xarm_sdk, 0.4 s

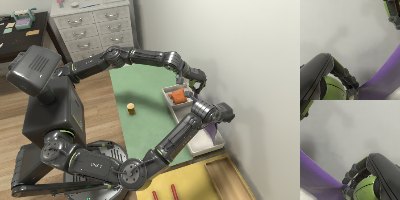R 689 -254 971, 16 5 -99, 95 25 17, 0, tips 17 37 123, 23 52 124, 4 45 124, -10 43 56, -22 41 51. L 688 -74 973, 16 -4 -99, -95 26 -17, 0, tips 16 -35 124, 23 -46 124, 7 -45 125, -10 -43 56, -22 -42 51. Base. Camera 315 -593 1619, 15 63 -76, 96 -29 -5
right.set_servo_cartesian([688.8, -254.1, 971.3, 170.3, -0.2, 104.8])
right.set_gripper_position(0)
right.move_thumb(17.2, 37.4, 122.6)
right.move_index(23.0, 52.3, 124.3)
right.move_middle(4.1, 45.4, 124.5)
right.move_ring(-10.0, 43.3, 55.8)
right.move_little(-21.8, 41.4, 51.2)
left.set_servo_cartesian([687.5, -74.0, 973.1, -170.2, 0.0, -105.4])
left.set_gripper_position(0)
left.move_thumb(15.8, -35.3, 124.0)
left.move_index(23.4, -45.9, 124.2)
left.move_middle(6.7, -45.4, 124.8)
left.move_ring(-10.1, -42.8, 55.6)
left.move_little(-21.9, -41.7, 50.8)
base.move(0.0, 0.0, 0.0)

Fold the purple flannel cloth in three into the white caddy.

right.set_servo_cartesian([688.9, -254.1, 971.4, 170.3, -0.3, 104.8])
right.move_thumb(16.9, 48.0, 118.6)
right.move_index(21.8, 46.7, 122.1)
right.move_middle(4.8, 39.3, 120.7)
right.move_ring(-10.2, 43.5, 55.6)
right.move_little(-21.4, 41.4, 51.2)
left.set_servo_cartesian([687.6, -74.0, 973.0, -170.3, 0.0, -105.4])
left.move_thumb(16.7, -52.2, 118.0)
left.move_index(20.9, -39.1, 121.3)
left.move_middle(5.0, -39.4, 120.8)
left.move_ring(-10.6, -42.6, 55.8)
left.move_little(-21.6, -41.6, 50.9)
base.move(0.1, 0.0, 0.0)
